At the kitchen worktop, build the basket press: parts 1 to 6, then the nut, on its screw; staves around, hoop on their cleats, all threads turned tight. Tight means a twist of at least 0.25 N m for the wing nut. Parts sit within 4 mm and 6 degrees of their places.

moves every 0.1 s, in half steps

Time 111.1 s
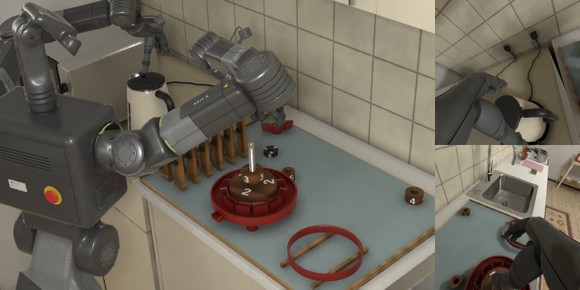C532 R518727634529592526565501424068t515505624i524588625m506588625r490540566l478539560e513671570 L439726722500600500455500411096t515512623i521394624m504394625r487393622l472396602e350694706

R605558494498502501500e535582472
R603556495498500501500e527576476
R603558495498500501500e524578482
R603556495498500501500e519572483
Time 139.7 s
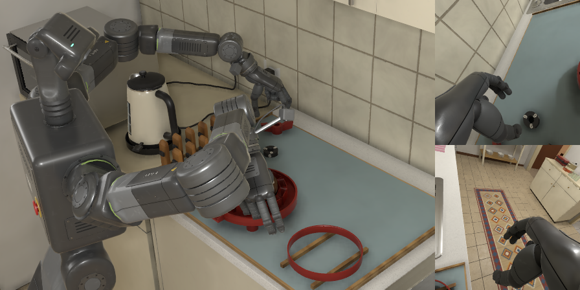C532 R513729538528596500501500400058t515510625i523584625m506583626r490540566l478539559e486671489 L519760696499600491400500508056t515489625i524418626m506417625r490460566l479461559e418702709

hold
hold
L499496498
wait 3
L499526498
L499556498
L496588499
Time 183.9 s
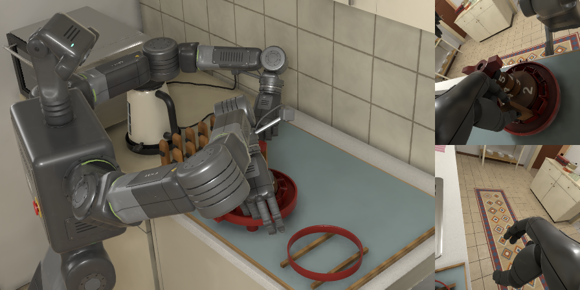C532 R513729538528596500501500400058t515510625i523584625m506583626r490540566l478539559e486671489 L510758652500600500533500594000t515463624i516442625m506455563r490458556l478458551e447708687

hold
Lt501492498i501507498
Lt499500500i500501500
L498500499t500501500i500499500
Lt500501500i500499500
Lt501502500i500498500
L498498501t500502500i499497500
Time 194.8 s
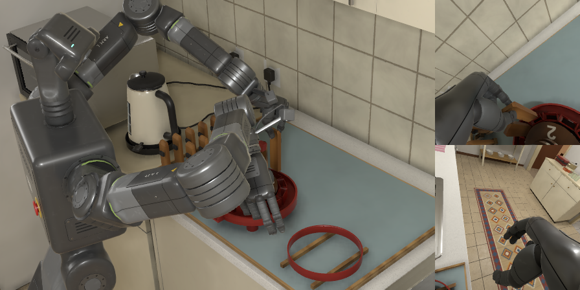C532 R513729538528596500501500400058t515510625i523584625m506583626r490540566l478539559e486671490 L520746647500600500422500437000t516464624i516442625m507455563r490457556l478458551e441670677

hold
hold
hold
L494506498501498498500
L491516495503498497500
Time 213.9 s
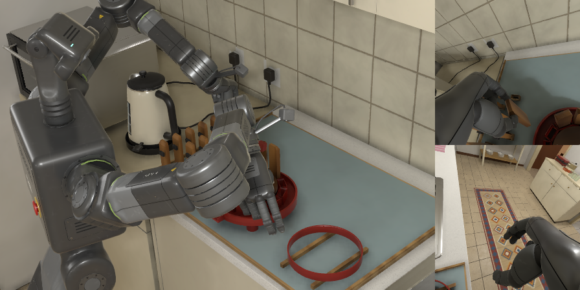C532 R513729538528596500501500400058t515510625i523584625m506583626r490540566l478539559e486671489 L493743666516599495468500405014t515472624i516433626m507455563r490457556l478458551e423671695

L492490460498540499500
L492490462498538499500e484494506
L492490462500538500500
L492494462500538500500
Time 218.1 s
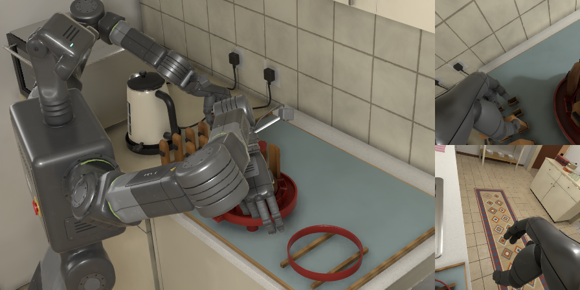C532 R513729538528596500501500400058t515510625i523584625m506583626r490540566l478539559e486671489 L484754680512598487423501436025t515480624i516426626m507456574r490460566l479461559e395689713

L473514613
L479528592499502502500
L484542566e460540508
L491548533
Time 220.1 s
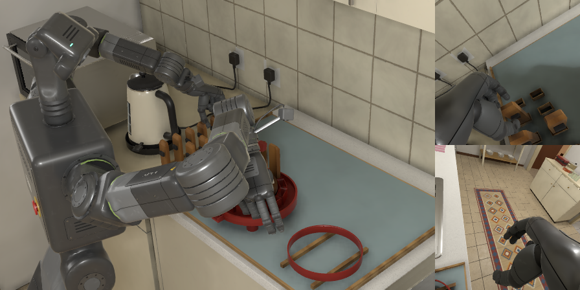C532 R513729538528596500501500400058t515510625i523584625m506583626r490540566l478539559e486671489 L479766701511598487423500436023t515479624i515427626m507456574r490460566l479461560e381701716

Li500505500
Lt500497500i500506500
Lt500497500i500506500
Lt500496500i500506500
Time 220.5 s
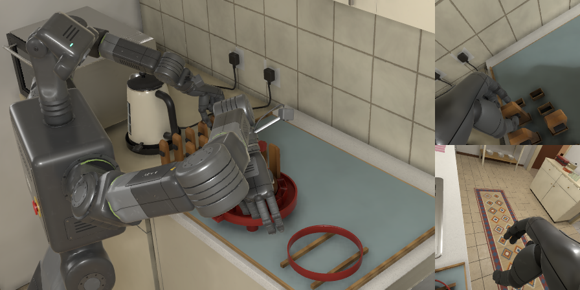C532 R513729538528596500501500400058t515510625i523584625m506583626r490540566l478539559e486671489 L479766701511598487423500436014t515474624i515434626m507456574r490460566l479461560e381701716

Lt500496500i501506500
Lt500496500i501506500
Lt500496500i501506500
Lt499496500i500506500
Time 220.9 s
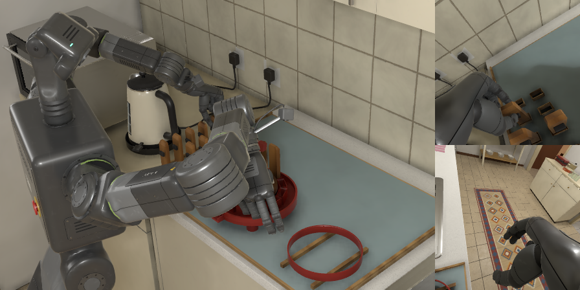C532 R513729538528596500501500400058t515510625i523584625m506583626r490540566l478539559e486671489 L479766701511598487423500436006t515470624i516441626m507456574r490460566l479461560e381701716

Lt499496500i500506500
Lt500496500
Lt501496499i501506498r500500499
Lt501490497i502511495m500500497r500500497l500500498
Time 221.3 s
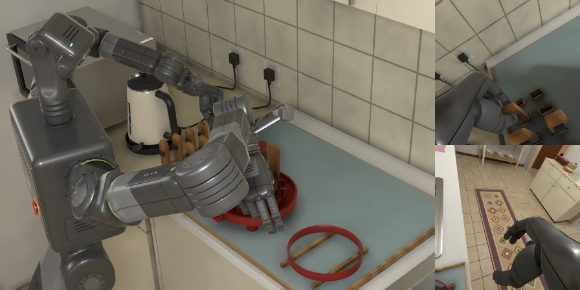C532 R513729538528596500501500400058t515510625i523584625m506583626r490540566l478539559e486671489 L479766701511598487423500436003t515468625i516444626m507456574r490460566l479461560e381701716

Lt502485495i503515494l501500497
Li502514494m500500497r500500497
L499486498t501485495i502515494m500500497r500500497l501499497
L499464498m500500497r500500497
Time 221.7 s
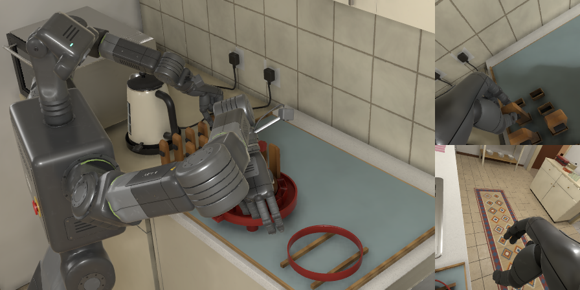C532 R513729538528596500501500400058t515510625i523584625m506583626r490540566l478539559e486671489 L479766701511598487423500436001t515467624i516445626m507456570r490460562l479461556e381701716

L501442498m500500497r500500497l500500498
L501432498500502500500m500500497r500500497l500500498
L503428490500512500500
L508426479500524500500m500500497r500499497l500499498
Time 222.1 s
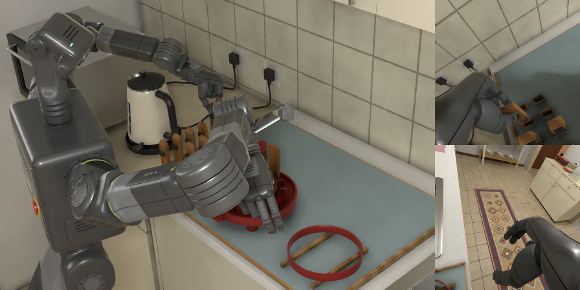C532 R513729538528596500501500400058t515510625i523584625m506583626r490540566l478539559e486671489 L479753700511598486421500439001t515467624i516445626m507456566r490460559l479460553e379698716

L514428471500536500500
L515434467500540500500e507476496
L515438467500542500500m500499498r499499499l500499499e512476495
L515442467500542500500e514478496
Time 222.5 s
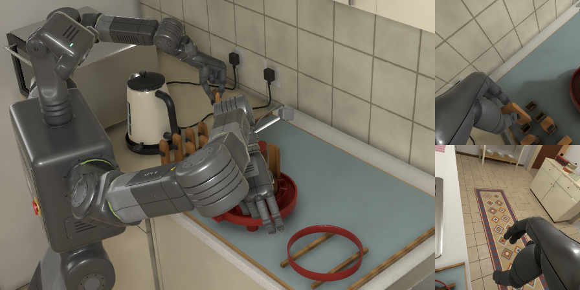C532 R513729538528596500501500400058t515510625i523584625m506583626r490540566l478539559e486671489 L482740694507599484408500461001t515467624i516445626m507455564r490459557l479459552e380694715

L515450467500542500500e518484497
L515456467500542500500t502486496r500498499e521488498
L515470467500542500500e523490498
L515480467500540500500e528492497
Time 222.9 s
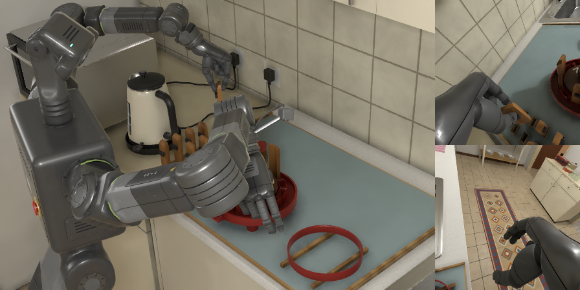C532 R513729538528596500501500400058t515510625i523584625m506583626r490540566l478539559e486671489 L485732688502599483401500489002t515467624i516445626m507455563r490457556l478458551e385691715

L515490467500540500500e528496497
L515496467500542500500e530500498
L514504466500542500500e534502497
L514508466500542500500
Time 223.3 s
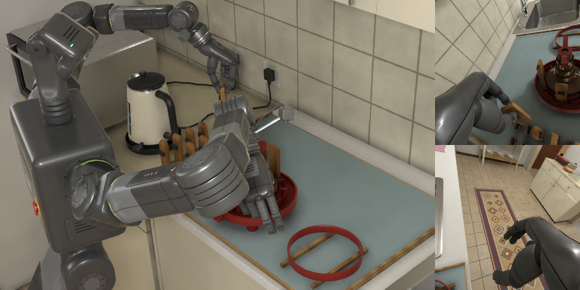C532 R513729538528596500501500400058t515510625i523584625m506583626r490540566l478539559e486671489 L488731681497599483402500517002t515467624i516445626m507455563r490457556l478458551e391690714

L514512466500540500500
L515510467498540499500
L515512467499542498500
L514512466501542498500
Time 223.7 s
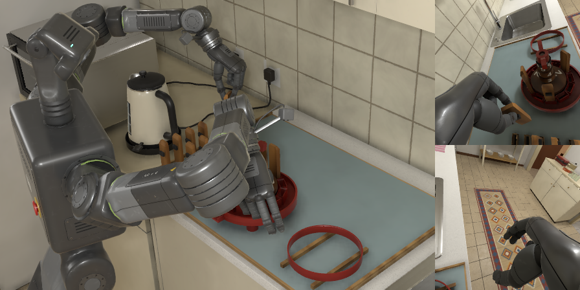C532 R513729538528596500501500400058t515510625i523584625m506583626r490540566l478539559e486671489 L492734675492598484410500544002t515467624i516445626m507455563r490457556l478458551e400692713

L514512464500542500500
L514512464500540500500e549504487
L514512464500540500500t503485495i503514495
L514512466500540500500
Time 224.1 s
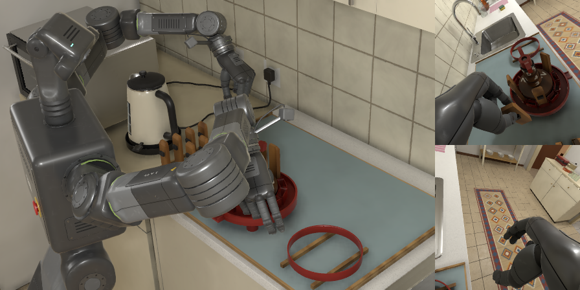C532 R513729538528596500501500400058t515510625i523584625m506583626r490540566l478539559e486671490 L495736668489599487426500568002t515467624i516445626m507455563r490457556l478458551e409694711

L514512466500542500500
L512512466500542500500
L512510466500542500500
L512512466500542500500
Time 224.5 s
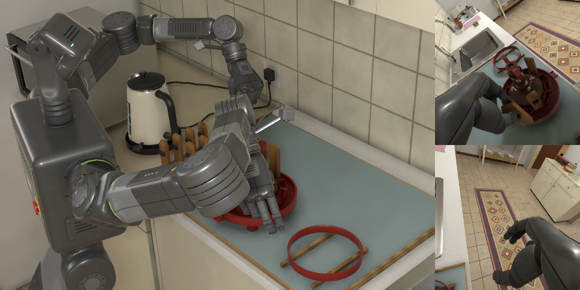C532 R513729538528596500501500400058t515510625i523584625m506583626r490540566l478539559e486671490 L498739661485598491449500586001t516466624i518445626m507455563r490457556l478458551e421697707

L514512466500540500500e555504467
L512512466500540500500
L511516470501536498500
L509526475500530500500
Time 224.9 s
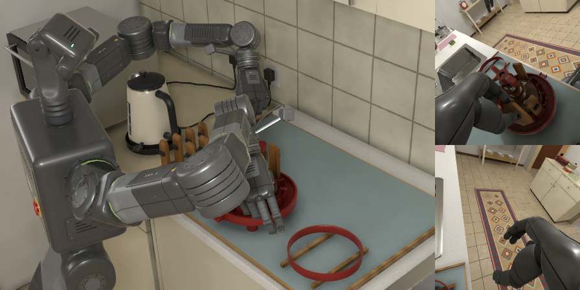C532 R513729538528596500501500400058t515510625i523584625m506583626r490540566l478539559e485671489 L501742655483599495475500597001t516466624i518445626m507455563r490457556l478458551e431699700

L504526485500520500500i501516494
hold
hold
hold
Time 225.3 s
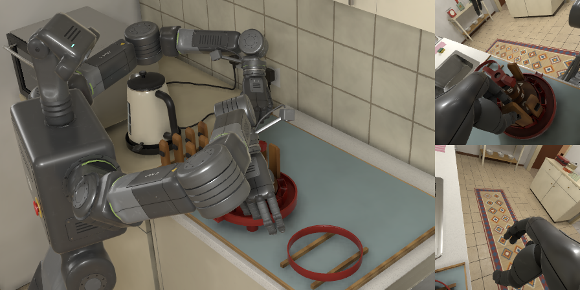C532 R513729538528596500501500400058t515510625i523584625m506583626r490540566l478539559e485671489 L502746653483598497483500599001t516466624i517445626m507455563r490457556l478458551e435701698

L498498501
hold
L498500499499496498500
L497504497495488496500
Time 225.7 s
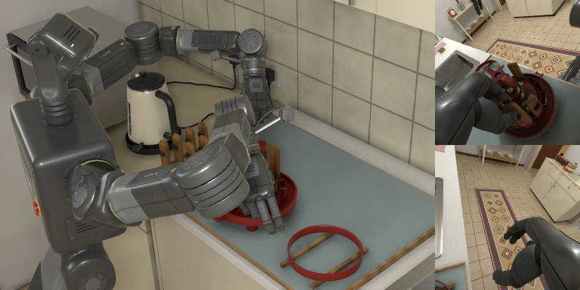C532 R513729538528596500501500400058t515510625i523584625m506583626r490540566l478539559e485671489 L502746653483599496482501598001t516466624i517445626m507455563r490457556l478458551e434701698

L495512496495486496500
L495522496496490499500
L496528499498496499500
L498530499498498499500
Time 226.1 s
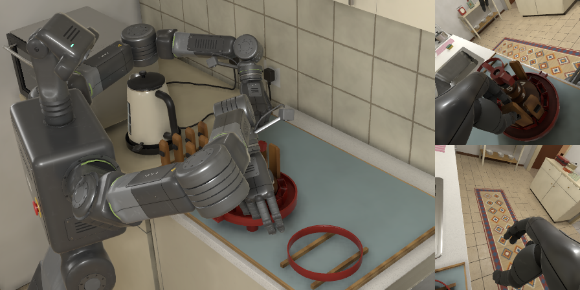C532 R513729538528596500501500400058t515510625i523584625m506583626r490540566l478539559e485671489 L501750652485599493476504597001t516466624i517445626m507455563r490457556l478458551e432704701

L498532499t504486496e502510501
L498536499
L498530499
hold
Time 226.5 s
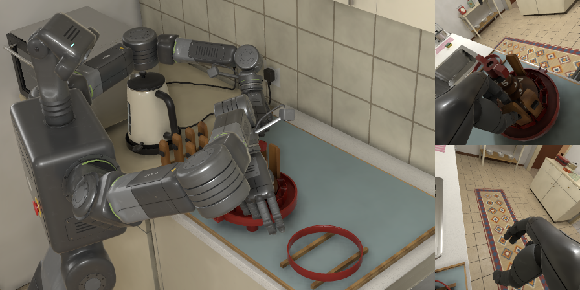C532 R513729538528596500501500400058t515510625i523584625m506583626r490540566l478539559e486671489 L501757652485599492475504597002t517467624i517445626m507455563r490457556l478458551e432706701

L498502501
hold
hold
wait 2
L496500501
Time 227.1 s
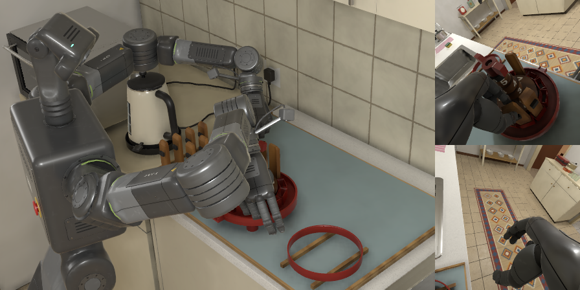C532 R513729538528596500501500400058t515510625i523584625m506583626r490540566l478539559e486671489 L501758652485599492475504597002t517467624i517445626m507455563r490457556l478458551e432707701

L495500503
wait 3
Lt501493498i500508497
Lt501500500i500501500
Lt500501500i500499500
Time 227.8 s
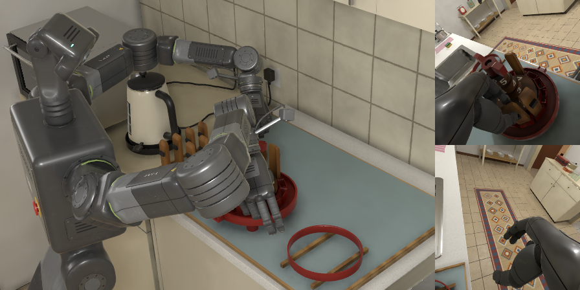C532 R513729538528596500501500400058t515510625i523584625m506583626r490540566l478539559e486671489 L501758652485599492475504597003t516468624i517444626m507455563r490457556l478458551e432707701

Lt501502500i501499500
Lt500502500i500498500
Lt500502500i500497500
Lt500507500i499489499m500501504r500502504l500501501
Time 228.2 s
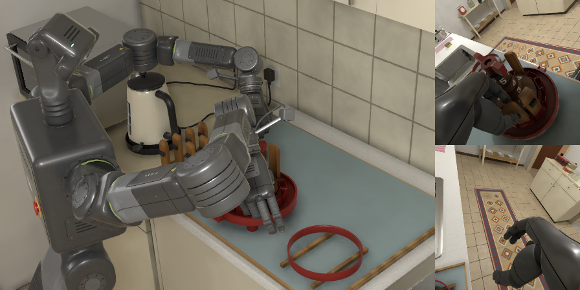C532 R513729538528596500501500400058t515510625i523584625m506583626r490540566l478539559e486671489 L501758652485599492475504597007t516470625i517441626m507455563r490457556l478458551e432707701

Lt499505500i498491499m500501507r500501503l501502505
Lt499502500m500501504r500502507l500501504
Lt499498500m500502504r500501504l500501503
L498486499m500501504r500500503l500500502
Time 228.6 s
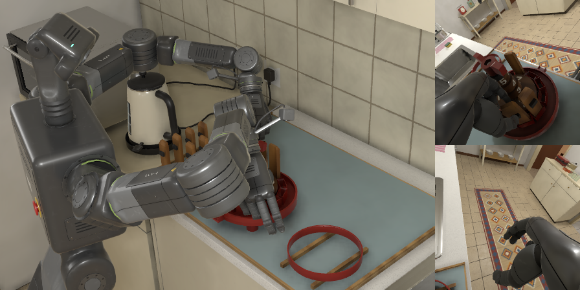C532 R513729538528596500501500400058t515510625i523584625m506583626r490540566l478539559e486671489 L501758652485599492475504597013t515473625i515433625m507457570r490459562l478460556e432707701

L496466501501502498500m500501504r500500502
L488440505501506498500i500501500r500500502l501500502
L474422511501514496500i500501500m499499502r500500502
L462426518502524492500r500500502l500500502e478464511
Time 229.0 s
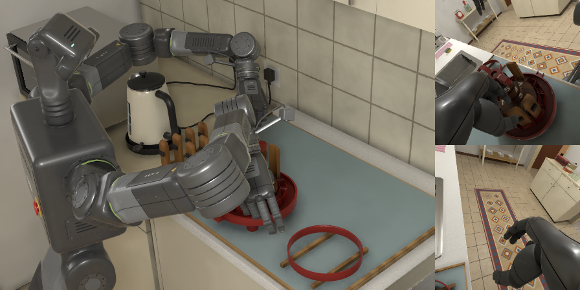C532 R513729538528596500501500400058t515510625i523584625m506583626r490540566l478539559e485671489 L498746654487599494481504598012t515472625i515433625m506457573r490459565l479460558e430703702

L447450525503532490500
L439478531503538490500r500501501
L436500534501540490500l501501501
L436510534501540490500
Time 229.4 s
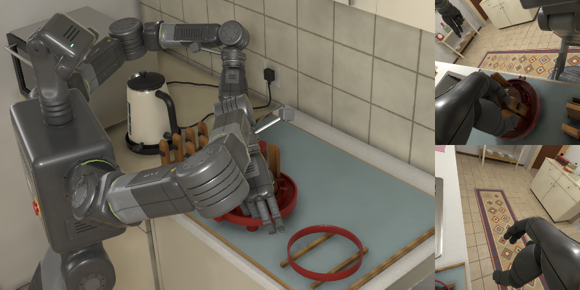C532 R513729538528596500501500400058t515510625i523584625m506583626r490540566l478539559e486671489 L487742660494600498507503600012t515472625i515433626m506457574r490460566l479461560e424700706

L436516534499540489500
L437516532499540489500e459510522
L435518532499540489500e457508521
L437518532499538489500e457508519
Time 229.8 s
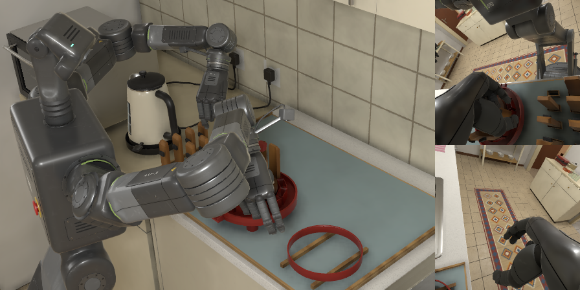C532 R513729538528596500501500400058t515510625i523584625m506583626r490540566l478539559e486671489 L475746666501600498534502594012t515472625i515433626m506457574r490460566l479461560e415703710

L437518532497540489500
L436518534495540488500
L436518534494540490500
L438522535494538490500
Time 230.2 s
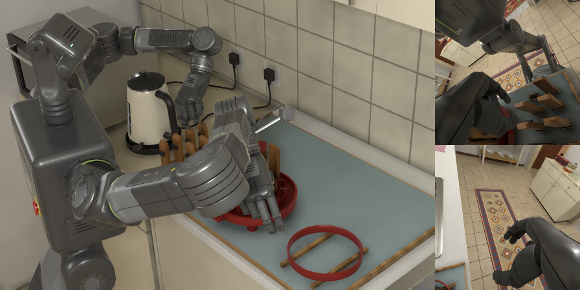C532 R513729538528596500501500400058t515510625i523584625m506583626r490540566l478539559e486671489 L463750673508599493559501581012t515472625i515433626m506457574r490460566l479461560e405706714

L441526533494538490500
L446538531496536493500
L456554525495530495500e467514507
L470562517497520497500
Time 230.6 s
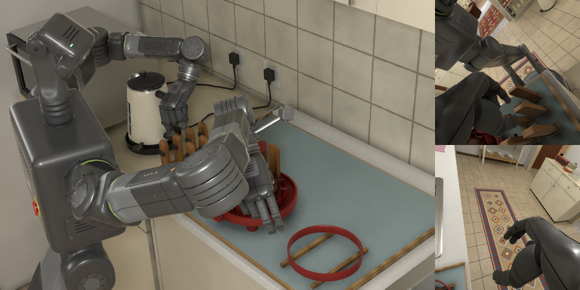C532 R513729538528596500501500400058t515510625i523584625m506583626r490540566l478539559e486671489 L453759679511599487575500566012t515472625i515433626m506457574r490460566l479461560e397710716

L486556506
L494540500
L498520499
L500504500500500500500
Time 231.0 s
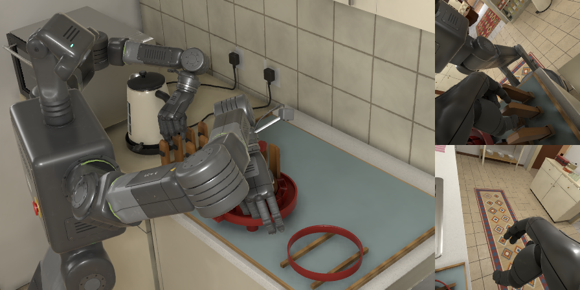C532 R513729538528596500501500400058t515510625i523584625m506583626r490540566l478539559e485671489 L452766679511598487577500564012t515472625i515433626m506457574r490460566l479461560e395712716

hold
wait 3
L499496498
L501496496
hold
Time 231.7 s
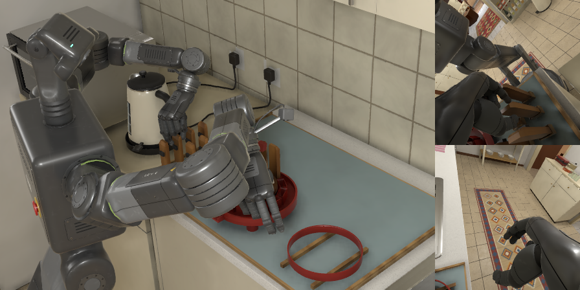C532 R513729538528596500501500400058t515510625i523584625m506583626r490540566l478539559e486671489 L453766679511598487577500564012t515472625i515433626m506457574r490460566l479461560e396712716

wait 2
Lt500497500i500503500
Lt500495500i500505500
Lt500495500i500505500
Lt499495500i500506500
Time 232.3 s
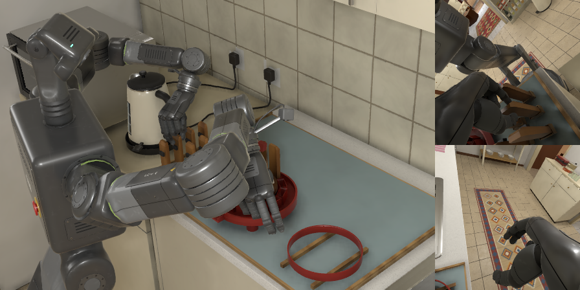C532 R513729538528596500501500400058t515510625i523584625m506583626r490540566l478539559e486671489 L453766679511598487577500564006t515468625i515437626m506457574r490460566l479461560e396712716

Lt500495500i501506500
Lt500495500i501506500
Lt500499499i500502499
Lt501494497i501507497m500500499r500500499l500500499
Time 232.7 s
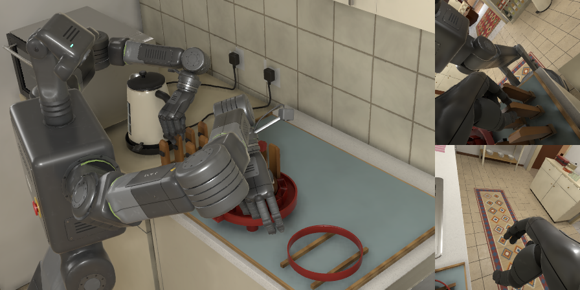C532 R513729538528596500501500400058t515510625i523584625m506583626r490540566l478539559e486671489 L453766679511598487577500564002t515466625i516441626m506457574r490460566l479461560e396712716

Lt501488495i502512495m500500497r500500497l500500497
Lt501485495i502514495l501500497
L498494499m500500497r500500497
L498476499m500500497r500500497l501499497
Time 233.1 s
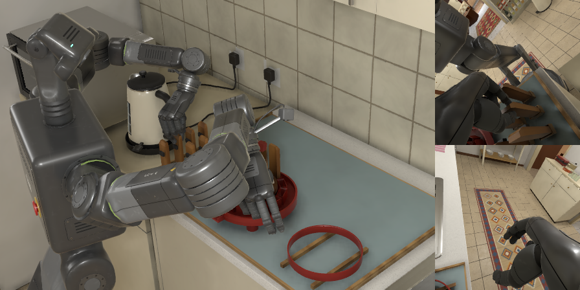C532 R513729538528596500501500400058t515510625i523584625m506583626r490540566l478539559e486671489 L453766679511598487577500564000t515465624i516443625m506456571r490460563l479461557e396712716

L498456499m500500497r500500497
L499440498m500500497r500500497l500500498
L501430496500498500500m500500497r500500497l500500498
L508412494500492500500e507468498
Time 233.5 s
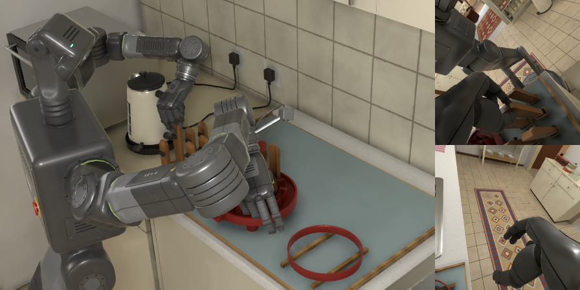C532 R513729538528596500501500400058t515510625i523584625m506583626r490540566l478539559e486671489 L453756679511598487577500564000t515465624i516443625m506456567r490460560l479461554e395709716

L515396490500484500500m500500497r500499498l500499498e509460496
L525388484500474500500e512456495
L529396479500466500500m500500497r499499498l500499499
L534410474500460500500
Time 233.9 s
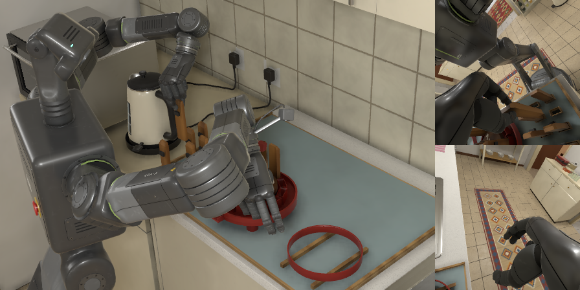C532 R513729538528596500501500400058t515510625i523584625m506583626r490540566l478539559e486671489 L457735676513598489565500576000t515465624i516443625m506456564r490459557l479460552e398701715

L536432475500458500500
L536456475500460500500t502486496m500499499r500498499l500499499
L536468477500460500500
L536476477500460500500
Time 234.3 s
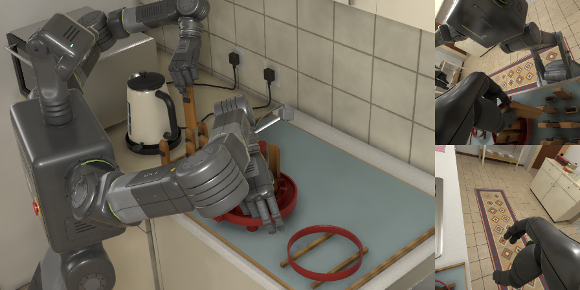C532 R513729538528596500501500400058t515510625i523584625m506583626r490540566l478539559e486671489 L465725672516599493542500591001t515464624i516443625m506455563r490458556l478458551e401697714

L536480477500460500500
L536480475501460498500e501480496
L534478474499460498500
L534476474499460498500
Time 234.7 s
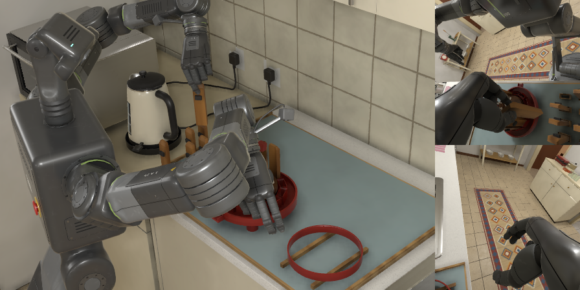C532 R513729538528596500501500400058t515510625i523584625m506583626r490540566l478539559e486671489 L472721667517599498515500599001t515464624i516443625m506455563r490457556l478458551e402694713

L536478475500460500500
L536478475500460500500
L536480477501460498500
L536480477501460498500
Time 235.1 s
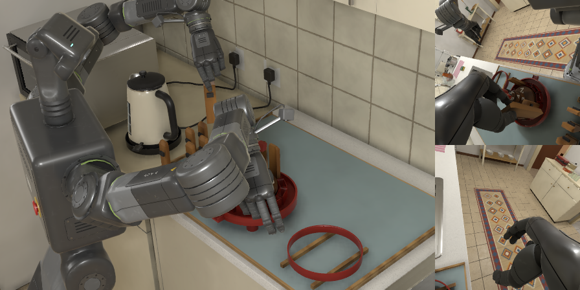C532 R513729538528596500501500400058t515510625i523584625m506583626r490540566l478539559e486671490 L480717662517599503487500599001t515464624i516443625m506455563r490457556l478458551e404691712

L536478477501460498500
L536478475498460499500e511472489
L536478477498458499500e510466486
L536478475501458498500
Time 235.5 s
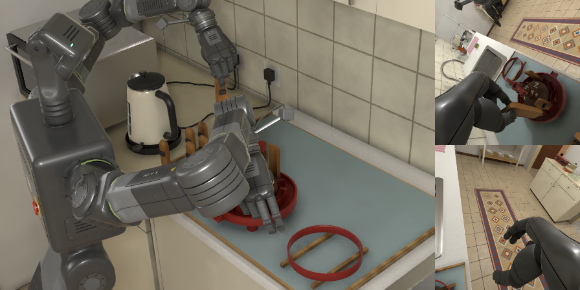C532 R513729538528596500501500400058t515510625i523584625m506583626r490540566l478539559e486671490 L488713658515599507460500592001t515464624i516443625m506455563r490457556l478458551e406686710

L536478475501460498500
L536478475500460500500
L536478477500460500500
L536480477501460498500
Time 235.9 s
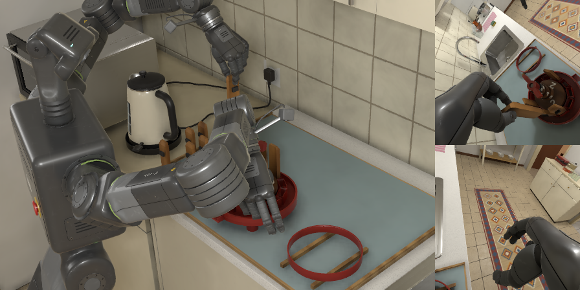C532 R513729538528596500501500400058t515510625i523584625m506583626r490540566l478539559e486671490 L495709653513599511436500577001t515464624i516443625m506455563r490457556l478458551e411679706

L536486477501460498500
L536494477500460500500e523460469
L536502477500460500500
L536512477501460498500
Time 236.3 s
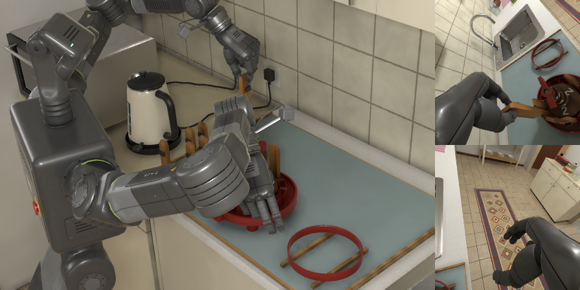C532 R513729538528596500501500400058t515510625i523584625m506583626r490540566l478539559e486671490 L503708649509599514417499557001t515464624i516443625m506455563r490457556l478458551e415672700

L536520477501458498500
L536524477500460500500
L536526477500460500500
L536526477501460498500e536474452
